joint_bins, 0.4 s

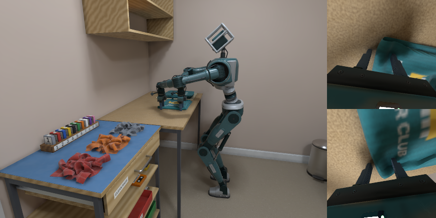R joints 83 -10 -107 81 -94 81 92, 357 103 817, 0 -13 -99, 0 -99 13, 54. L joints 78 24 -94 72 87 -72 -132, 540 101 817, 0 -14 -99, 1 -99 14, 53. Torso joints 376. Base. Camera -9 1807 1303, 29 -92 -27, -96 -29 -2

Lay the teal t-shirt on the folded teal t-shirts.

128 131 127 132 127 127 129 93 128 125 128 127 127 128 129 95 128 128 128 128
